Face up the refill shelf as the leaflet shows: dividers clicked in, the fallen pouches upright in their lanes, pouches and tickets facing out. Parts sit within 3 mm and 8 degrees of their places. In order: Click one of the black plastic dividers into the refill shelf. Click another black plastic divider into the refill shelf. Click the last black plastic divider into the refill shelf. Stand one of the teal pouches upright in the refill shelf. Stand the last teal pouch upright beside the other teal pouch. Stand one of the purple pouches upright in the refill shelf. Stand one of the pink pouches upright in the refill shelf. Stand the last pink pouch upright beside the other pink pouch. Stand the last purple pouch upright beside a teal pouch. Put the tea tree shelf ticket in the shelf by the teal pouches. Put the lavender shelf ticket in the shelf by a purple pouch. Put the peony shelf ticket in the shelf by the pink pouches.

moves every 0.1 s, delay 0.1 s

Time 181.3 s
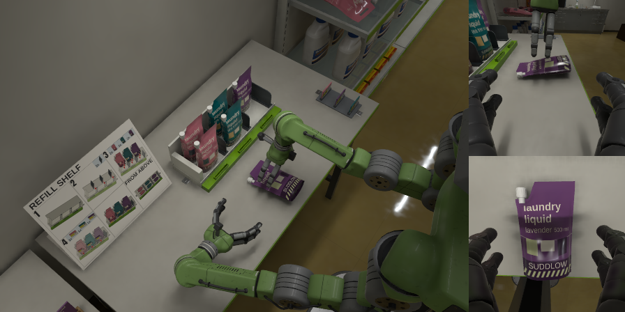C556 R537823458492600505556500583125t518430646i518570646m482570647r482430646e611773423 L505819408559521578579500439124t518570646i518430646m482430646r482570647e540785340

hold
hold
hold
R501501499
hold
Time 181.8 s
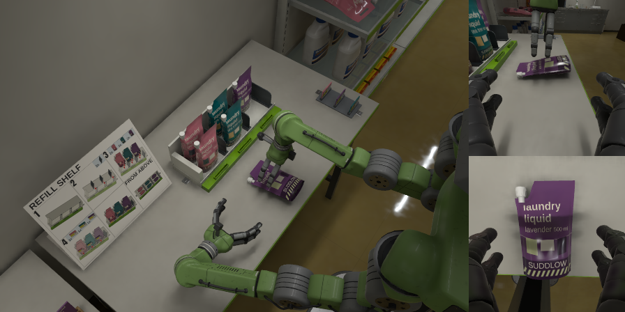C556 R537823458493600505556500583125t518430646i518570646m482570647r482430646e610773423 L505819408559521578579500439124t518570646i518430646m482430646r482570647e540785340

hold
hold
R500510500497500495500
R500520501493500491500
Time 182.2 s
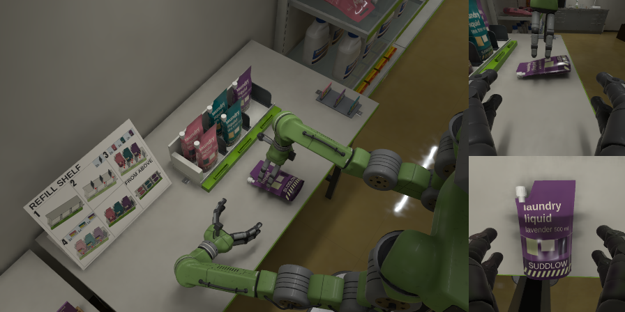C556 R537823458494600504556500583125t518430646i518570646m482570647r482430646e611773423 L505819408559521578579500439124t518570646i518430646m482430646r482570647e540785340

R499525502492500488500
R499525502492500488500
R500524501492500489500e473497515 Le499499501
R501522500493500490500t500504500i500496500m500497500r500503500
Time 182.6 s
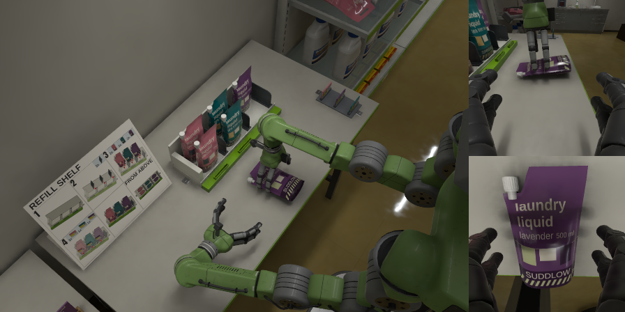C556 R536834458512599492556500583125t518430646i518570646m482570647r482430646e600770428 L505819408559521578580500439124t518570646i518430646m482430646r482570647e540785340

R501519500494500491500t500509500i500491500m500492500r500509500
R500515500495500493500t500512500i500487500m500488500r500512500
R500509500497500496500t500510500i500488500m500489500r500512500
Rt500507500i500488500m500489500r500512500
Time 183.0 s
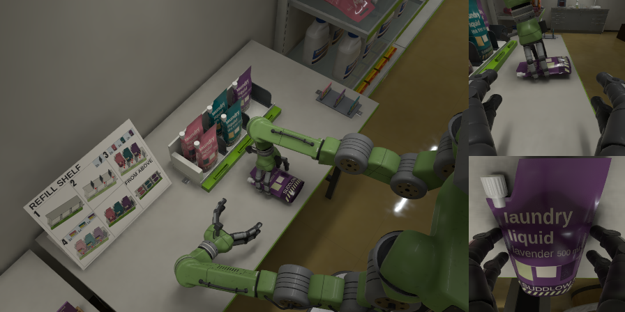C556 R536842458524596484556500583105t518439646i518560646m482561647r482440647e590768434 L505819408559521578580500439124t518570646i518430646m482430646r482570647e540785340

Rt500506500i500488500m500488500r500512500
Rt500506500i500494500m500489500r500506500
Rt500508500i500494500m500495500r500506500
Rt500509500i500494500m500495500r500506500
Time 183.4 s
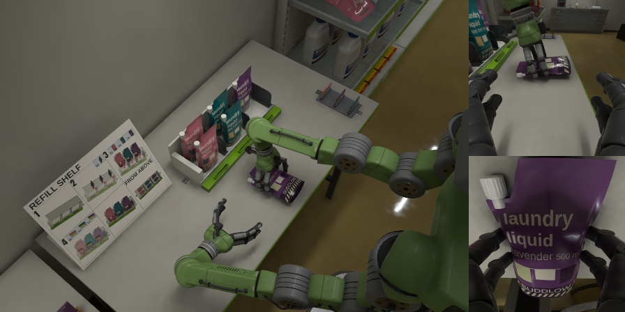C556 R536842458525596483556500583092t518445646i518552646m482552646r482447646e589768435 L505819408559521578579500439124t518570646i518430646m482430646r482570647e540785340

Rm500495500
Rt500503500
Rt500503500
Ri500496501r500505501
Rt500504501
Rt500503501i500493501m500494501r500507501
Rt500507500i500487500m500488500r500512500
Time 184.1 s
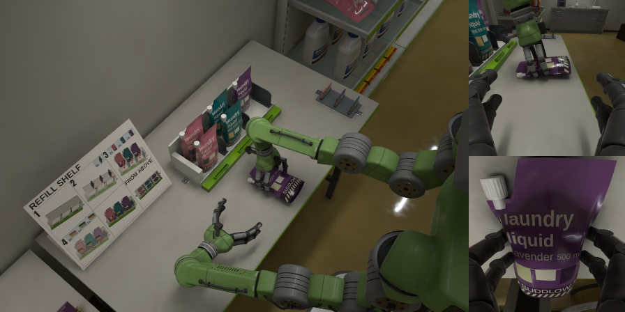C556 R536842458524596483556500583085t518450646i518551646m482551646r482449646e589768435 L505819408559521578579500439124t518570646i518430646m482430646r482570647e540785340

Ri500486500m500487500r500513500
Rt500508500r500512500
Rt500508500i500488500m500490500r500511500
Rm500490500r500511500
Rt500508499i500489499r500511499
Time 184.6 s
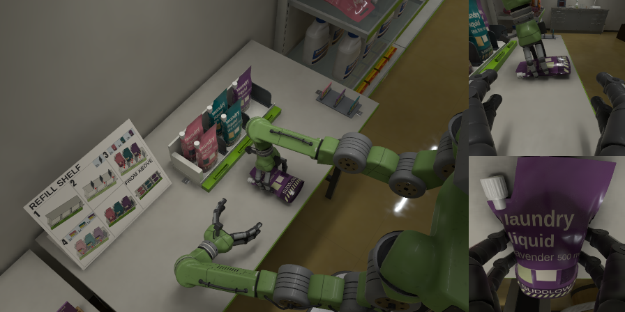C556 R536842458524596484556500583076t518453647i518545647m482544647r482455647e589768435 L505819408559521578579500439124t518570646i518430646m482430646r482570647e540785340

Rt500506499i500491499m500493499r500508499
Rt500505500i500493500m500495500r500506500
Ri500494500r500505500
R502499500501500502500t500504500i500495500m500496500r500504500
R503494499504500507500t500504500m500497500r500504500
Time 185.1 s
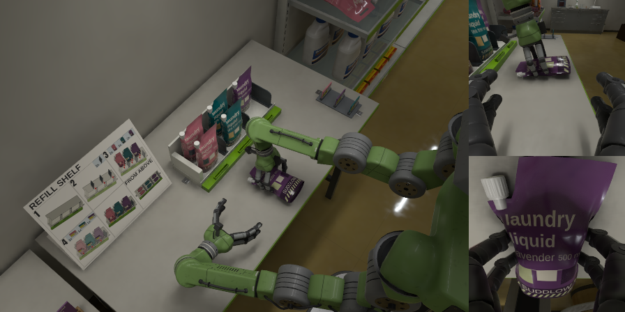C556 R536842458525596484556500583075t518454646i518544647m482543647r482456647e589768435 L505819408559521578579500439124t518570646i518430646m482430646r482570647e540785340

R504488498508500512500i500495500r500504500
R505483497511500517500t500503500m500497500r500504500
R505480498513500519500i500496500r500504500
R505479498514501520500
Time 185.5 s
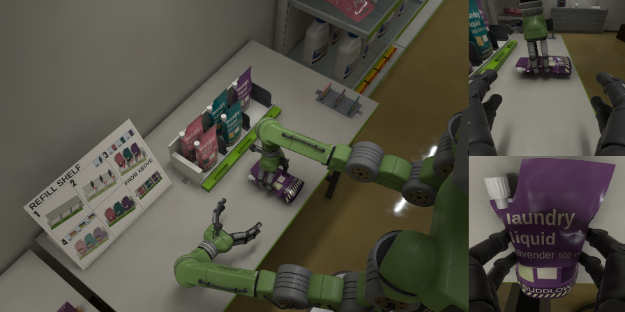C556 R537839457509599494556500583076t518453646i518545647m482545647r482455647e601774428 L505819408559521578579500439124t518570646i518430646m482430646r482570647e540785340

R503479499514501520500m500496500r500504500
R501480500514500520500
R500480502514500521500r500504500
R499478503514500521500m500496500
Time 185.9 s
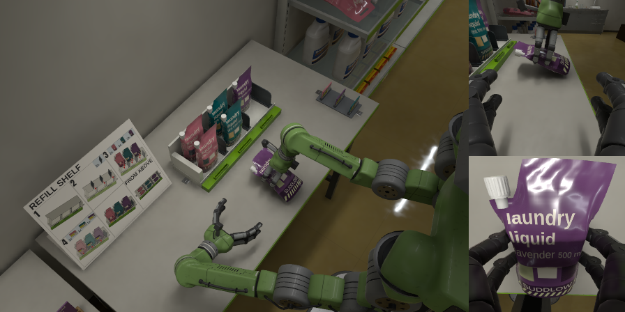C556 R537831457483598512557500582076t518453647i518545647m482545647r482455647e620782418 L505819408559521578579500439124t518570646i518430646m482430646r482570647e540785340

R497478504514501521500
R493480505514501521500
R491483507514501520500
R489483509515501520500
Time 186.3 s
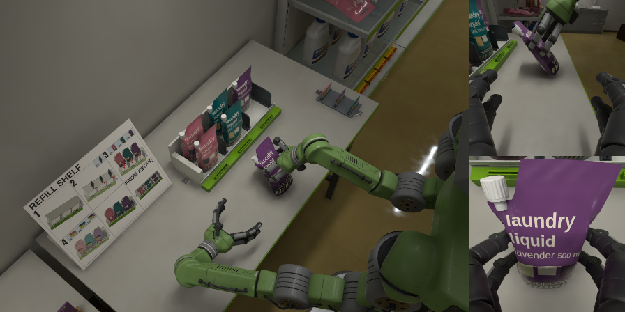C556 R534822460452582533557500582077t518453647i518546647m482546647r482454647e634788411 L505819408559521578579500439124t518570646i518430646m482430646r482570647e540785340

R488483510515502521500
R487482509515502521500
R488482509515501521500
R490482508515501521500
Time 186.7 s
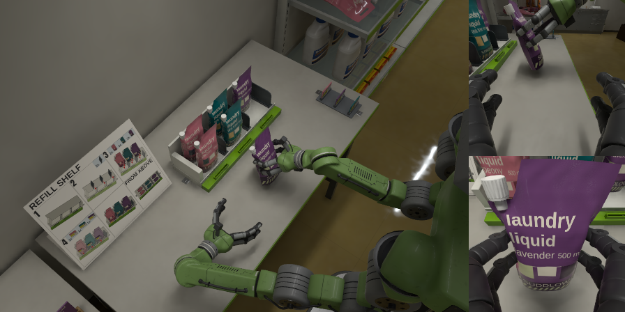C556 R528815465433556549559500581077t518453647i518546647m482546647r482454647e641795408 L505819408559521578579500439124t518570646i518430646m482430646r482570647e540785340

R492483506514502520500
R494486503511501516500
R496489502508500511500
R498493501504500506500
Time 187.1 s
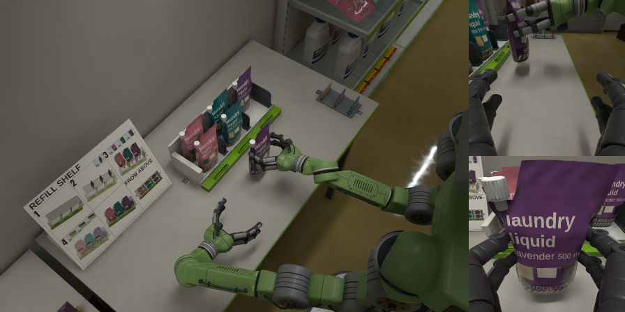C556 R524808468423527558561500580077t518453647i518546647m482546647r482454647e645800407 L505819408559521578579500439124t518570646i518430646m482430646r482570647e540785340

hold
hold
hold
hold
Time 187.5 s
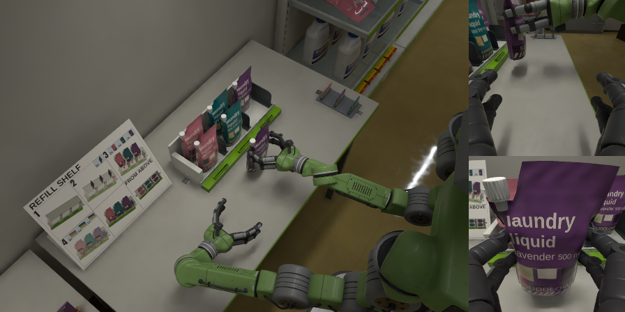C556 R523806468422521559560500580077t518453647i518545647m482546647r482454647e645801407 L505819408559521578579500439124t518570646i518430646m482430646r482570647e540785340

hold
hold
R499487508
R497474518
R494462526
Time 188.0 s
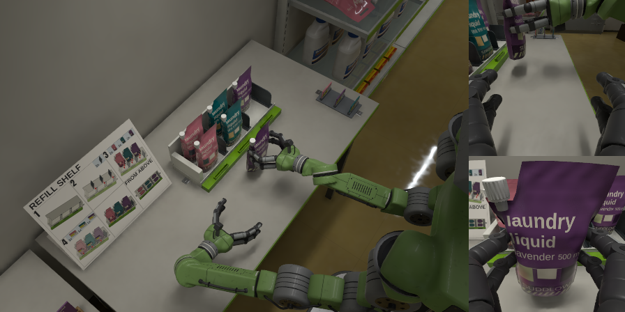C556 R523806468422521559560500580077t518453647i518545647m482546647r482454647e644801407 L505819408559521578579500439124t518570646i518430646m482430646r482570647e540785340

R493459531
R493454534
R495455536501501500500
R500459540
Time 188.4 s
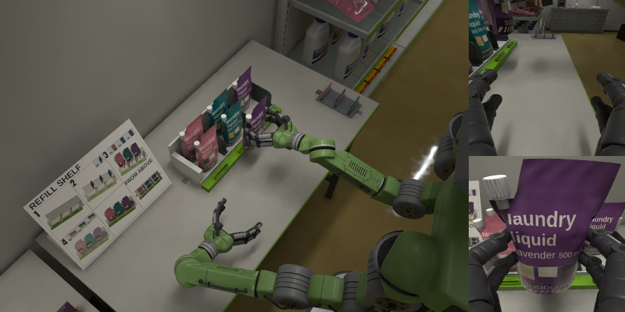C556 R520791480422521559560500580077t518453647i518545647m482546647r482454647e635796412 L505819408559521578580500439124t518570646i518430646m482430646r482570647e540785340

R506467544
R516482546
R525498545
R532518537
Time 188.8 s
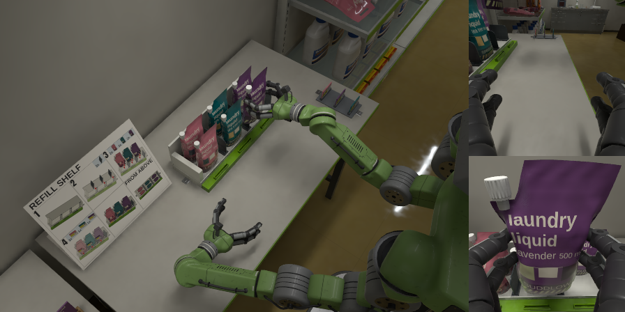C556 R521776500422521560561500579077t518453647i518545647m482546647r482454647e628790420 L505819408559521578580500439124t518570646i518430646m482430646r482570647e540785340

R534531526
R534542515
R532543509
R526544508
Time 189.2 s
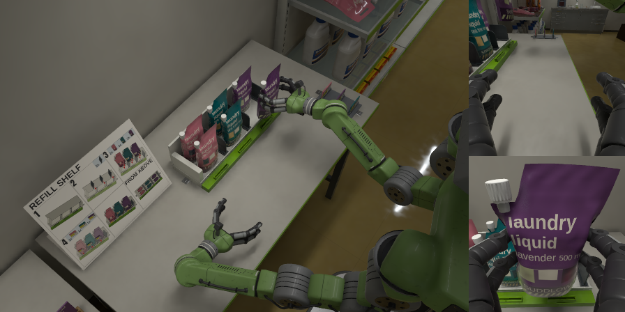C556 R534788513422521560561500579077t518453647i518545647m482546647r482454647e634794420 L505819408559521578579500439124t518570646i518430646m482430646r482570647e540785340

R516539512
R496528519
R478516524
R468507526
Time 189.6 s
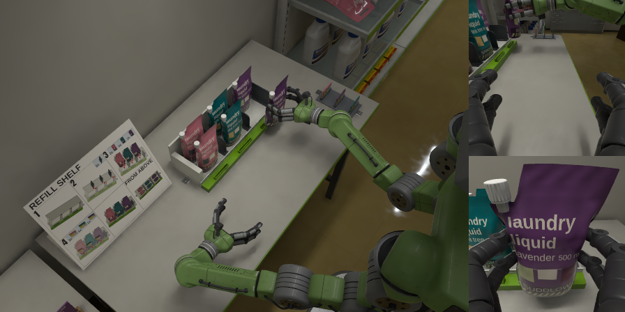C556 R540805518423521560561500579077t518453647i518545647m482546647r482454647e636799420 L505819408559521578580500439124t518570646i518430646m482430646r482570647e540785340

R467505525
R472502520
R480501514
R490499506
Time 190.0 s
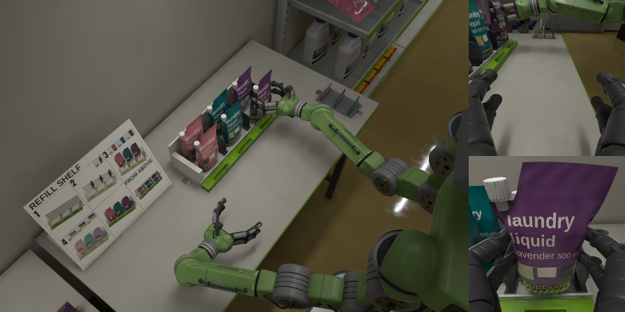C556 R526808530422520560561500579077t518453647i518545647m482546647r482454647e625797432 L505819409559521578580500439124t518570646i518430646m482430646r482570647e540785340

hold
hold
hold
hold
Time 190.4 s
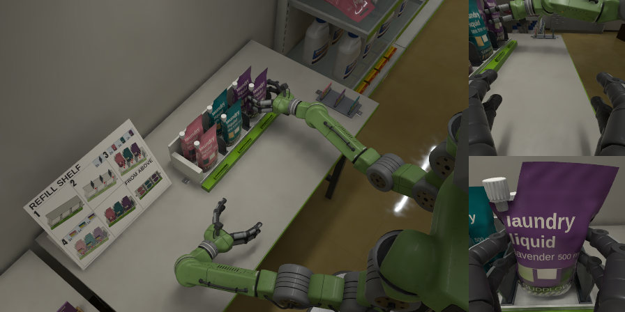C556 R524809531423521560561500579077t518453647i518545647m482546647r482454647e623796435 L505819408559521578579500439124t518570646i518430646m482430646r482570647e540785340

hold
hold
R501497499
hold
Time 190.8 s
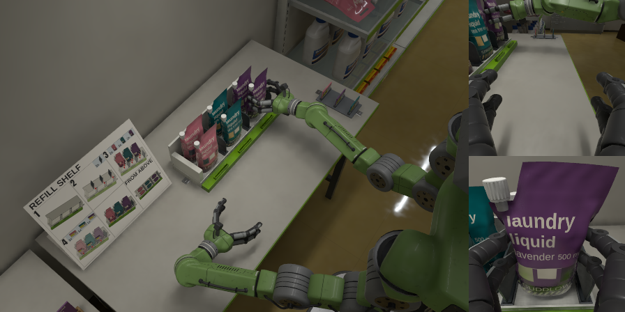C556 R524809531423521560561500579077t518453647i518545647m482546647r482454647e622796435 L505819408559521578579500439124t518570646i518430646m482430646r482570647e540785340

hold
hold
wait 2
R500503499
R500509499
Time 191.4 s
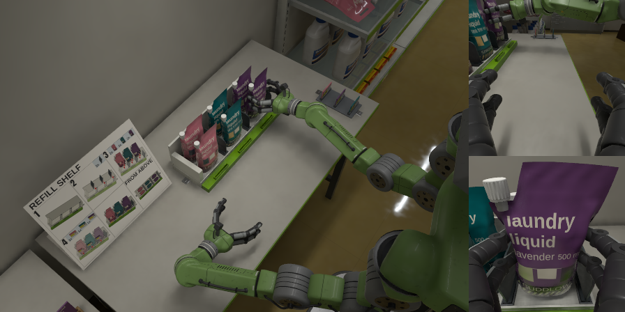C556 R524808531423521560561500579077t518453647i518545647m482546647r482454647e622796435 L505819408559521578579500439124t518570646i518430646m482430646r482570647e540785340

R500511499
R501508499500499501500
R501508498
R502506499
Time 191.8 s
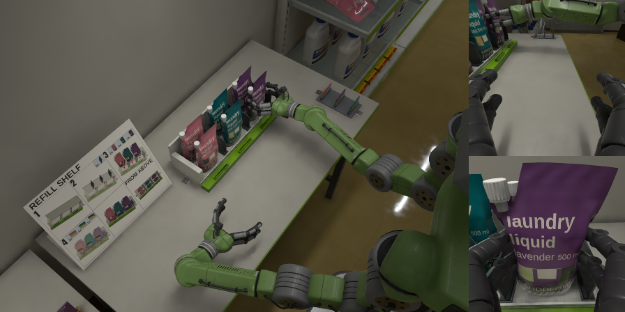C556 R523813531422521559561500579077t518453647i518545647m482546647r482454647e622797435 L505819408559521578579500439124t518570646i518430646m482430646r482570647e540785340

R501503499
hold
hold
hold
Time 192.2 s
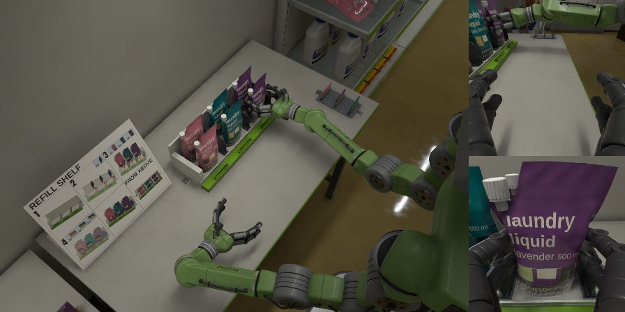C556 R523815531422520559560500580077t518453647i518545647m482546647r482454647e622798435 L505819408559521578579500439124t518570646i518430646m482430646r482570647e540785340

R502499499t500502500i500497500m500498500r500502500
R503499498t500495501i500505500m500504500r500495500
Rt500489500i500513500m500512500r500488500
Rt500488500i500514500m500513500r500487500
Rt501490499i500512499m500511499r500489499
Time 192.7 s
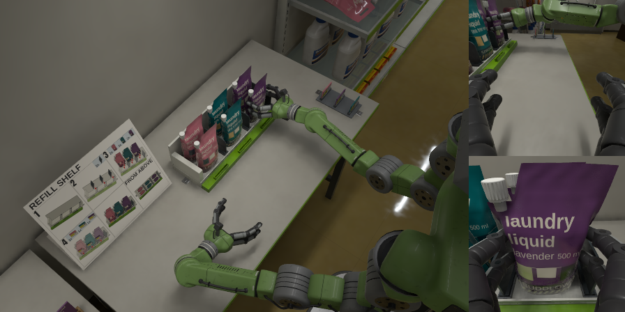C556 R524815531422520559560500580084t518449647i518549647m482549647r482450647e623798435 L505819408559521578579500439124t518570646i518430646m482430646r482570647e540785340

Rt501494499i500506499r500495499
Rt500499500i500501500m500502500 L501499500
hold
Ri500499500
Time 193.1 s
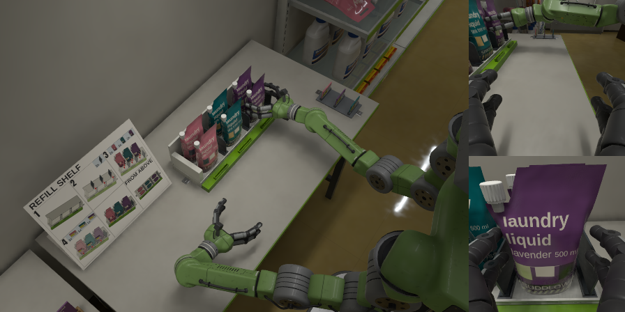C556 R524815531422520559560500580109t519437646i518562647m482561647r482439646e622798435 L505819408559521578579500439124t518570646i518430646m482430646r482570647e540785340

R502499499t500501500
R509498494
R516495488m500501499
R520493485
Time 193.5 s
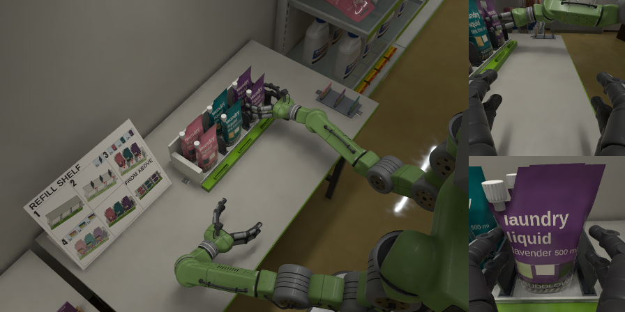C556 R525815530422520559560500580106t518439647i518561647m482560647r482439646e624799434 L505819408559521578579500439124t518570646i518430646m482430646r482570647e540785340

R520491485
R522488484
R523486482
R520487484500500500500
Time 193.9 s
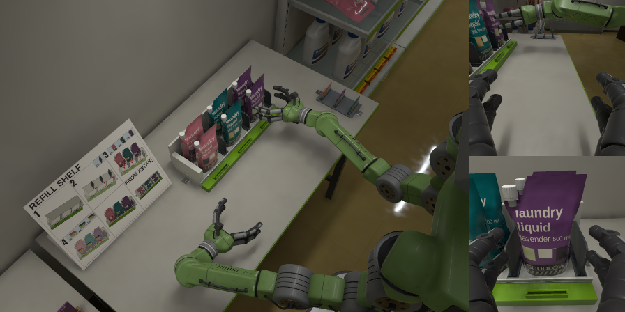C556 R533811524422520559561500580106t518439647i518561647m482561646r482439646e631800426 L505819408559521578579500439124t518570646i518430646m482430646r482570647e540785340

R516489488
R509493494
hold
hold
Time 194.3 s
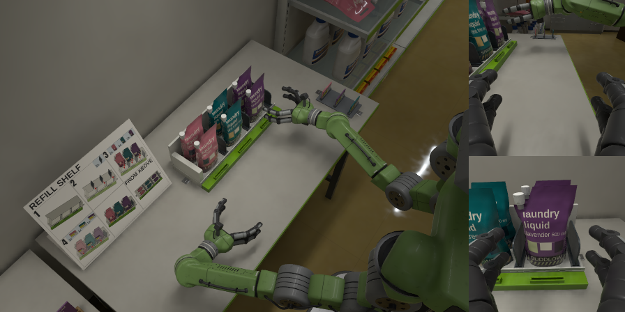C556 R540807518422521559561500580106t518439647i518561647m482561646r482439646e636800420 L505819408559521578579500439124t518570646i518430646m482430646r482570647e540785340

hold
hold
hold
hold
R501500500
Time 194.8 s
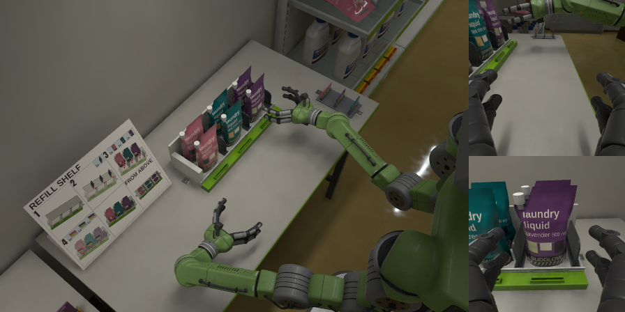C556 R540807519422520559561500580106t518439647i518561647m482561646r482439646e636800420 L505819408559521578579500439124t518570646i518430646m482430646r482570647e540785340

R501500500
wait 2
R516497503498500498500t500505500i500495500m500494500r500506500
R532494506496500495500
R548492510495500493500i500495500m500494500r500506500
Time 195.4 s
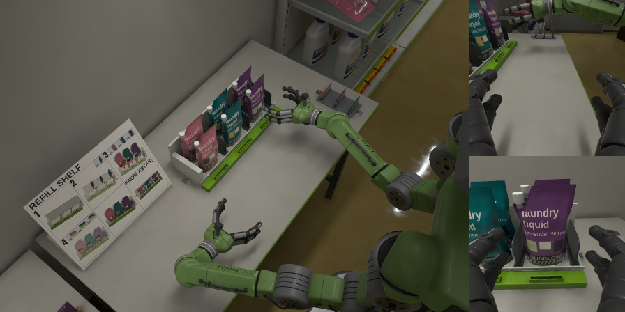C556 R542807519422522559561500580104t518440647i518560647m482560646r482440646e636800420 L505819408559521578579500439124t518570646i518430646m482430646r482570647e540785340

R558493513493500491500t500502500i500495500m500495500r500505500
R564496515492500489500i500496500
R566500516492500489500t500502500i500497500
R567505516492500489500t500503500
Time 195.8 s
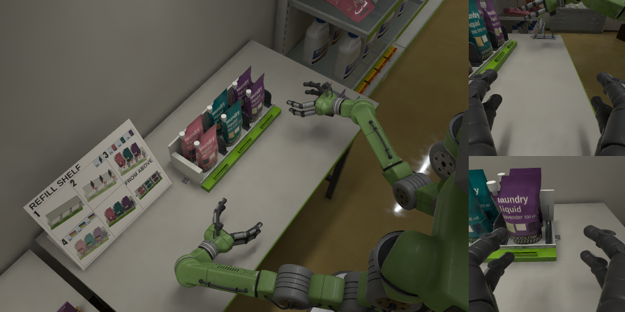C556 R565805524426537556561500580093t518444647i518554647m482553646r482447646e641797419 L505819408559521578579500439124t518570646i518430646m482430646r482570647e540785340

R566509515492500489500t500502501i500496501m500495501r500505501
R565513515492500489500t500505501i500489501m500489501r500510501
R565518515491500489500t500501500i500499500m500498500r500501500
R563521515492500489500i500503500m500503500r500497500
